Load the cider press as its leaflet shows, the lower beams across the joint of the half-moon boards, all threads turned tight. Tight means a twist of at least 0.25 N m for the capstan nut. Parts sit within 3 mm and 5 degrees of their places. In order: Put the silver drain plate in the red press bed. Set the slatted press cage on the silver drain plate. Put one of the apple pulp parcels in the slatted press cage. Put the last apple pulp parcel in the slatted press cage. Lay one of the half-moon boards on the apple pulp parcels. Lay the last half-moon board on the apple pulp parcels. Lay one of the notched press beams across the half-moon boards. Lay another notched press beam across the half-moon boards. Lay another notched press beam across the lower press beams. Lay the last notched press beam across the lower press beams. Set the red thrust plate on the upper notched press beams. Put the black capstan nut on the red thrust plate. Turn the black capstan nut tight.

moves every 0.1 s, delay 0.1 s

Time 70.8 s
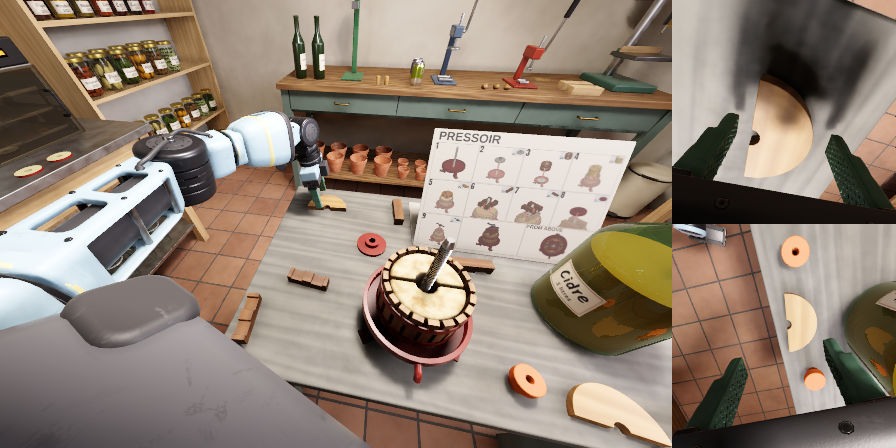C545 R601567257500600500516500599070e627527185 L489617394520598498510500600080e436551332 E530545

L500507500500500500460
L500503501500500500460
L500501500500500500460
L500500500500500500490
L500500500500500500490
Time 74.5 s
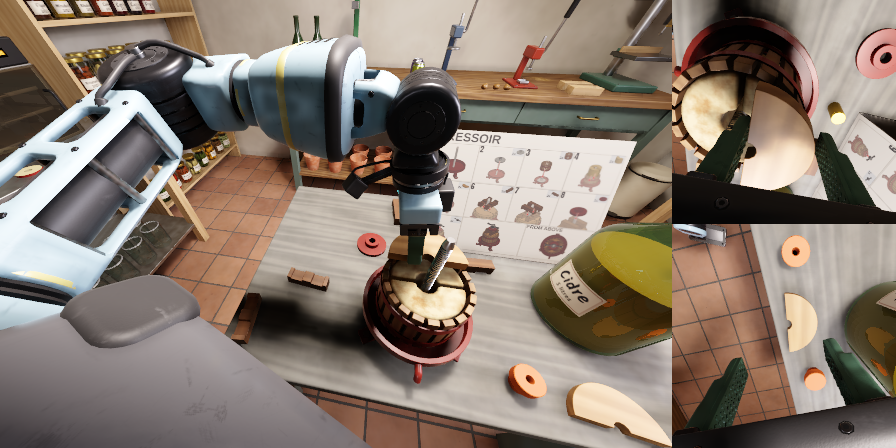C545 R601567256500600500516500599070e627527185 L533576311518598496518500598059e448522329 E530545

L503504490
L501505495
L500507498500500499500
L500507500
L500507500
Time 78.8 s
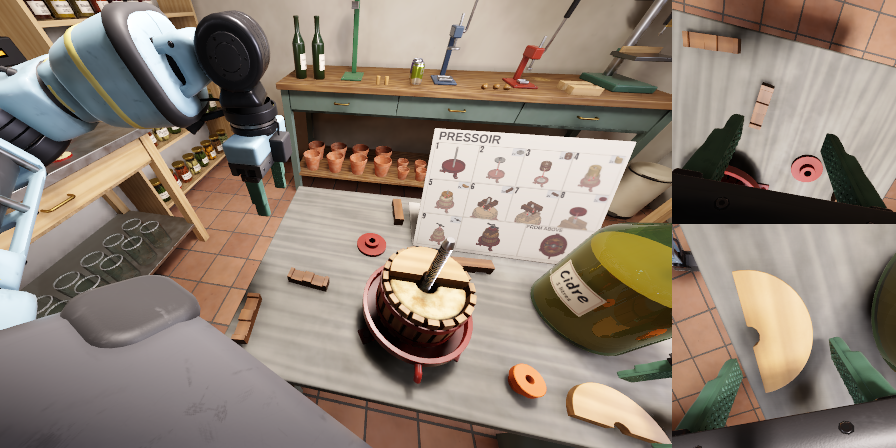C545 R616614261484598505530500595080e629544183 L471566333500600500518500598071e397527321 E530545

R500511500500500500460
R500507500500500500460
R500503500500500500460
R500500500500500500460
R500500500500500500490
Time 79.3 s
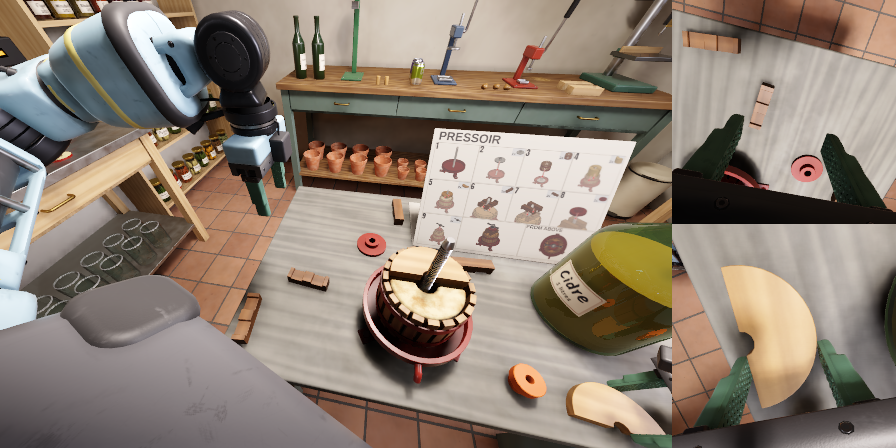C545 R616618261484599505530500595059e629545183 L471566333500600500518500598071e397527321 E530545

R500500500500500500490
R500500500500500500490
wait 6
R500489500500501500500
R500477500500504500500
R498461501500513500500
R494450502500522500500e500482491
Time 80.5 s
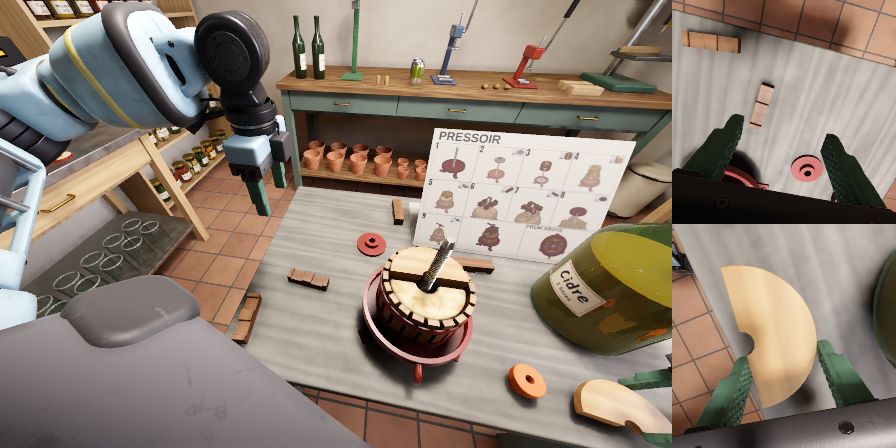C545 R616608261484599507539500592059e629543181 L471566333500600500518500598071e396527321 E530545

R488444504500529500500 Le500496499
R482443505500534501500
R476446507500537501500
R471453507499538500500
R466458509500538500500
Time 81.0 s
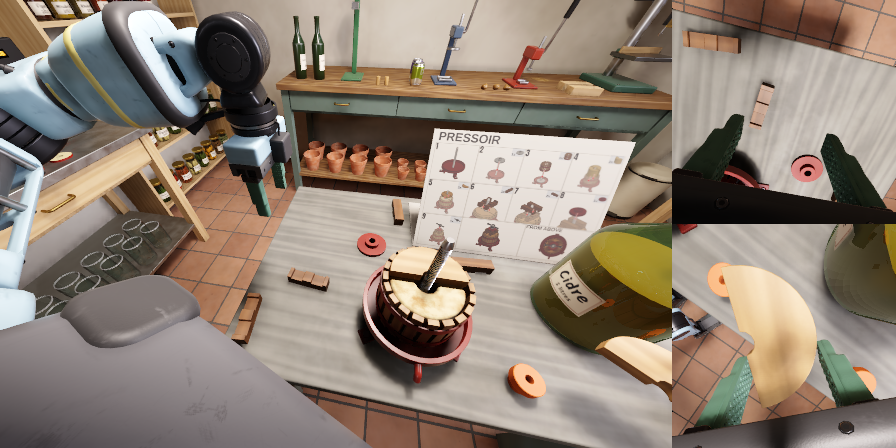C545 R605579264491599515586500551059e628532181 L471566333500600500518500598071e396526320 E530545

R463464509500538501500
R462469509500538501500
R460473509500539500500
R458477509500539500500e489470534
R456480510500539501500e484467537
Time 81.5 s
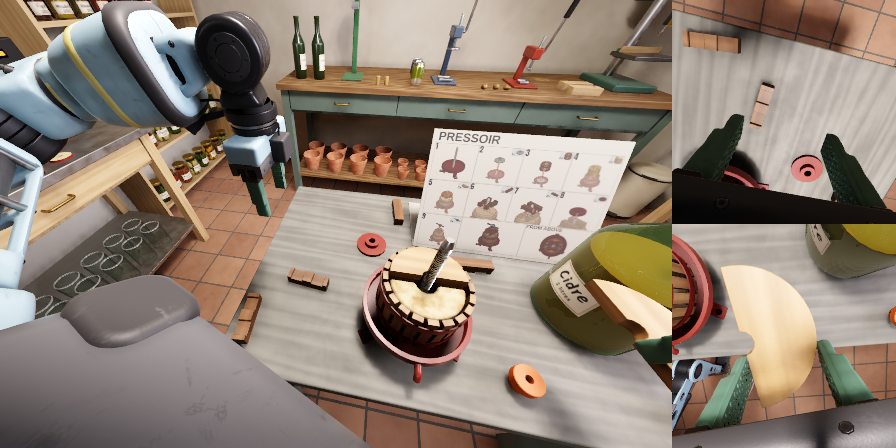C545 R584563269504598517598500481059e625519196 L471566333500600500518500598071e396526320 E530545

R455484510500539501500e480468540
R454487510500538500500e477475545
R453490511500538500500e474480548
R451494511500539501500
R448498512500539501500
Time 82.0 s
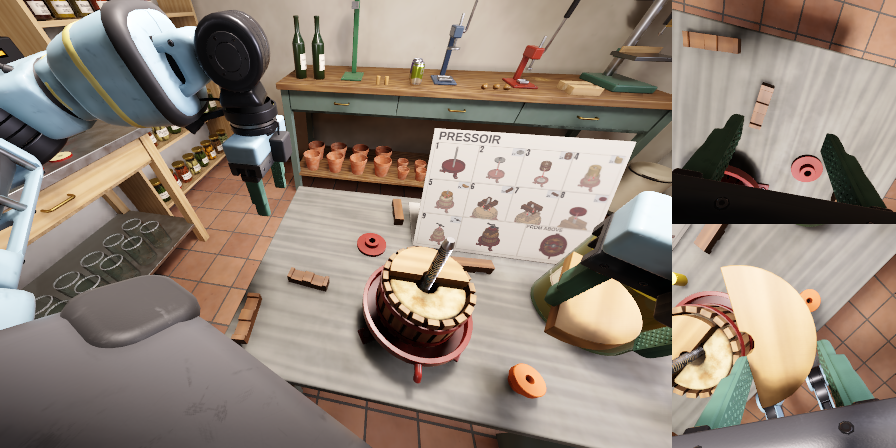C545 R558556274514598510560500420059e611505221 L471566333500600500518500598071e396526320 E530545

R446502513500538500500e458488548
R444508515500537500500e455495548
R446516517501536501500
R459527518501532500500 L500500500
R474535517500526500500
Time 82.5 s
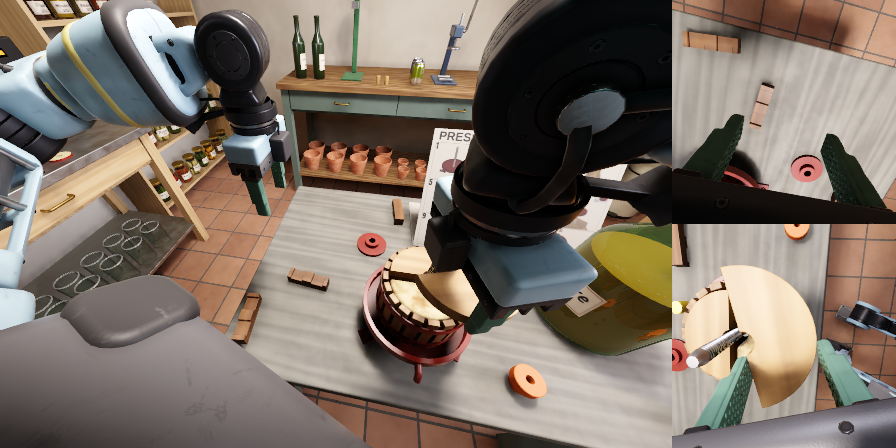C545 R529565284518598498492500400059e587501244 L471566333500600500518500598071e397526320 E530545

R489532514500515501500
R499524511501506501500
R502512505
R501503501
R500500500
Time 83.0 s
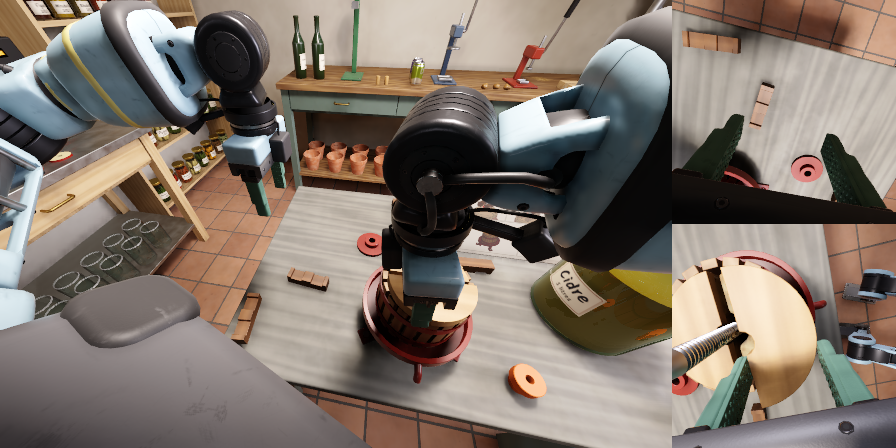C545 R528573288517599497483500402059e584506250 L471566333500600500518500598071e396526320 E530545

hold
R501500501
R503501504
R505501508500501499500
R506501510
R506502510
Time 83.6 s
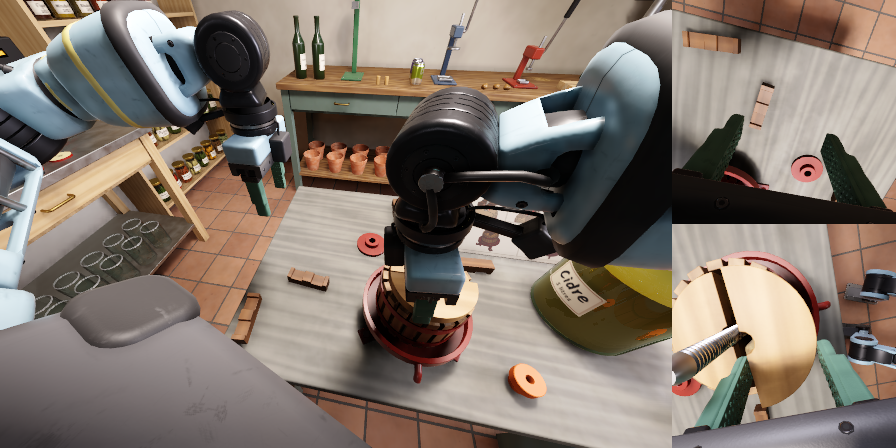C545 R529574290517598497482500402059e583507250 L471566333500600500518500598071e396526320 E530545

R504503507
R502505504
R501506502
R500506501
R500505500
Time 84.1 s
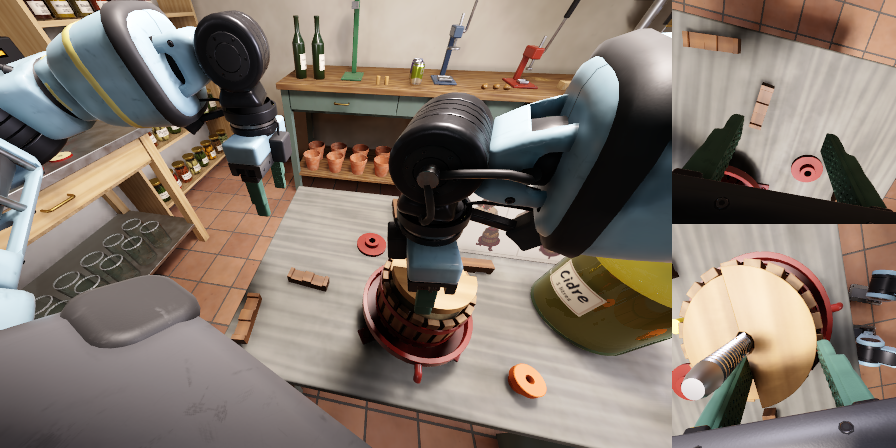C545 R531576293517598497482500402059e584509251 L471566333500600500518500598071e396526320 E530545

R500505499
hold
R500501500499500500512
hold
hold
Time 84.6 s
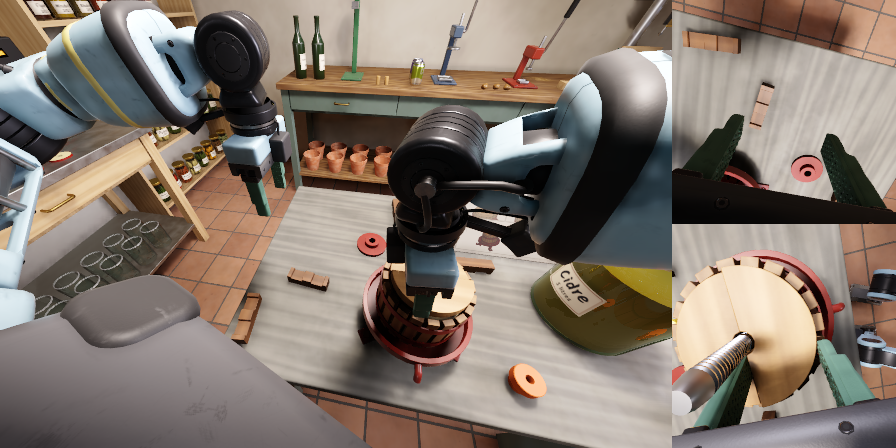C545 R531578293517598496482499402071e584509252 L471566333500600500518500598071e396526320 E530545

hold
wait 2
R498490498 L494494502500503499500
R494478495 L486489504500507499497
R490464492 L471490505499513497500
R488454490 L458495504498520495495
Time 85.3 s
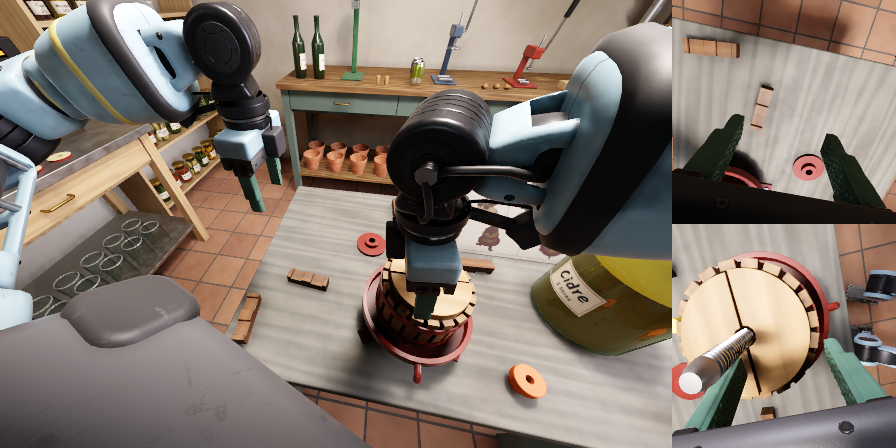C545 R529572291517598496482499402071e582505250 L467563334501600500526500597068e390527317 E530545

R489448488500497501500 L452504495497526494500
R495450483500493502500 L455513484496531494493
R517465476500489502500 L471524472496534494500
R539483469500485503500 L491532464495535495493
R551494467500483504500e555514464 L506537462493535496500
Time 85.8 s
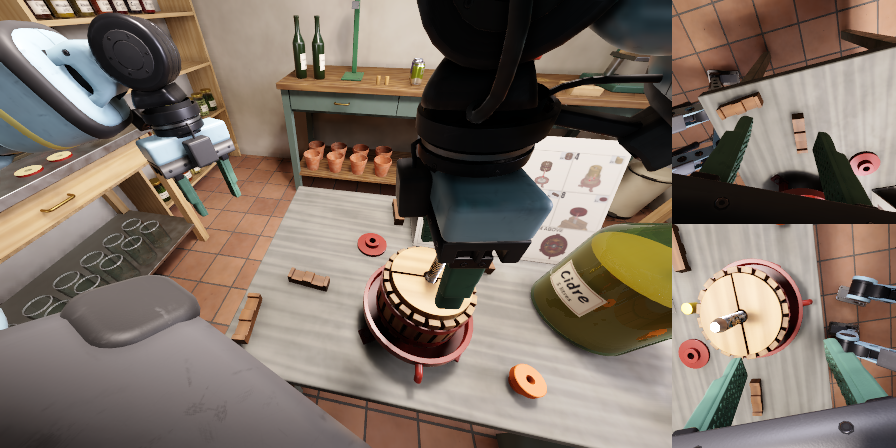C545 R531548281515599499495500400071e591497239 L447570326511599490572499570050e372538301 E530545

R553498469500482504500e554520461 L514539465492534496500
R552503470499481503500e549523457 L515543468492534496500
R551505469499481503500e544525453 L514547472493533497500
R552508469498481503500e540528450 L511547480494528499500
R552511470498481503500e535531447 L508543487495522500500
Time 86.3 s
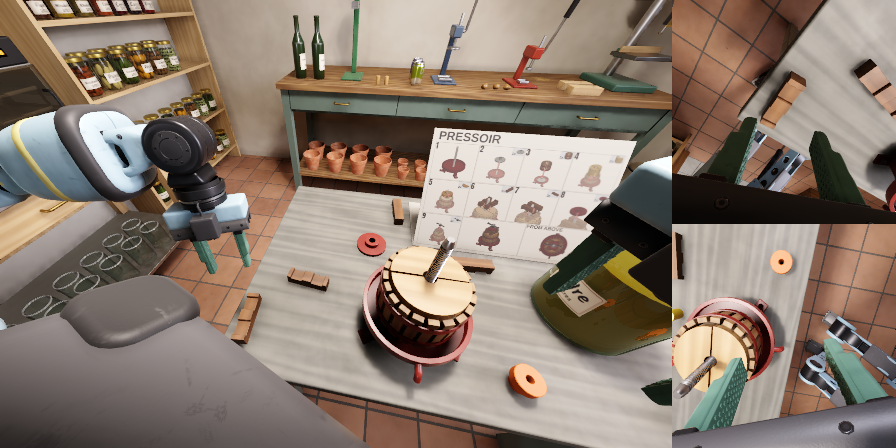C545 R559549264507600503529501404071e617510213 L453594308504596471599500513049e377541307 E530545

R551515470498481503500e528533446 L504534493496515500500
R549519471498483503500e521533446 L501524498498508500500
R543525474498485502500e514530451 L499512500499503500500e503499503
R534529479498488502500e508526460
R521527488499491501500
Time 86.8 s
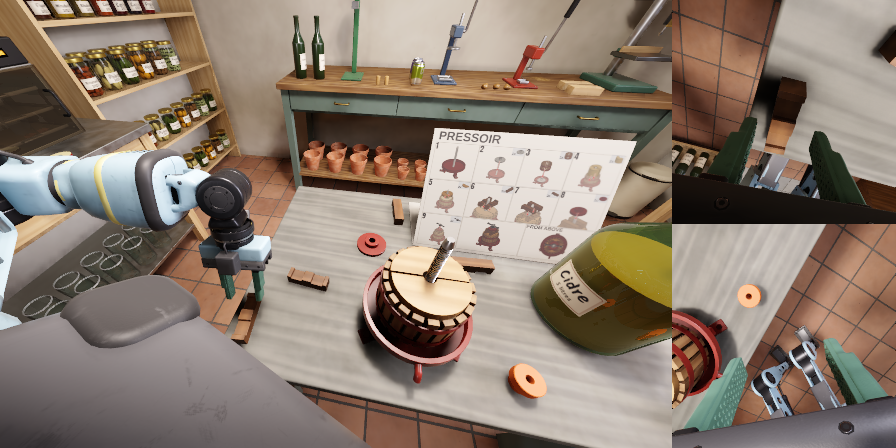C545 R584559248501600502558501419071e627527185 L454607305497594465600501493049e381542311 E530545

R510522495499495500500 L500500500
R503512498499498500500
hold
R500500500
hold
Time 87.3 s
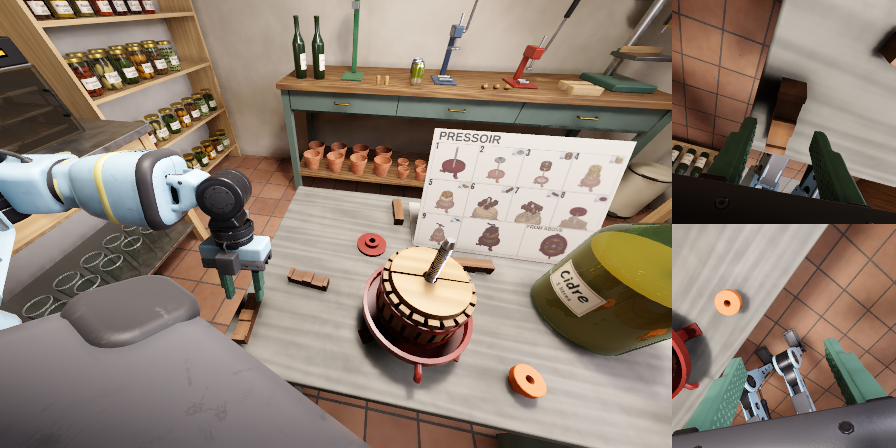C545 R589567246500600500563500423071e628531182 L454607305497594466600500493049e381542311 E530545

L500501500
L501508499500501499500
L501515498
L501519499
L500519499501500500500
L500516500
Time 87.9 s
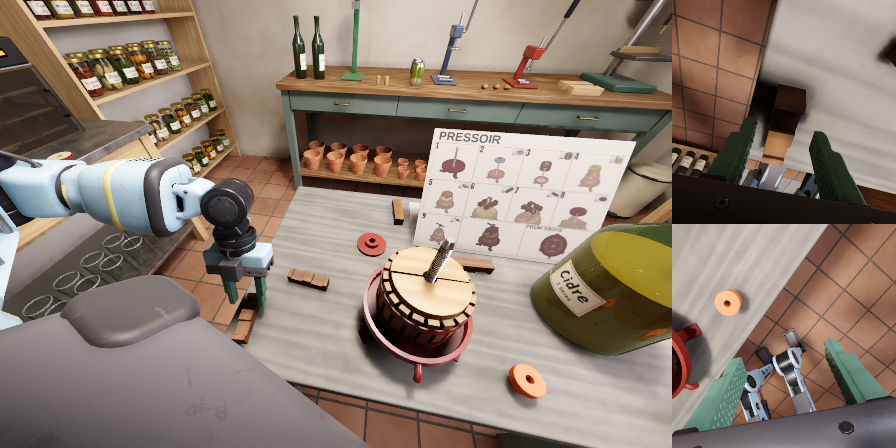C545 R589567246500600500563500422071e628531182 L454614305497594466600500492049e382544312 E530545

L500512500500500500460
L500507500500500500460
L500503501500500500460
L500500500500500500472
hold
